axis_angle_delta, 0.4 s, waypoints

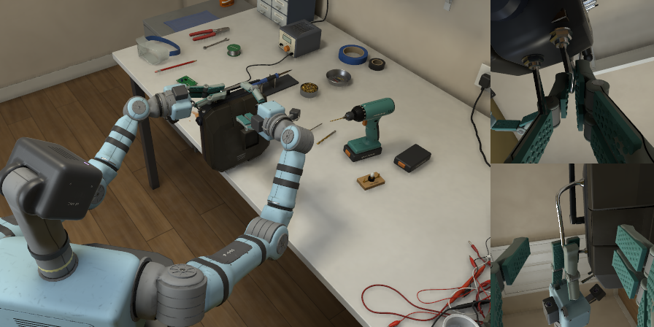R 637 -223 249, 73 67 -14, -17 -3 -99, 84. L 665 -143 248, 60 -79 -9, 77 55 31, 6. Camera -433 -417 1043, 72 13 -68, 18 -98 0

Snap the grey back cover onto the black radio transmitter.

right position: -0.1 0.3 0.9; rotation: -0.68 -0.73 0.09 5.4
left position: -0.1 -0.1 0.0; rotation: -0.25 0.64 -0.73 0.5; gripper: 0.0
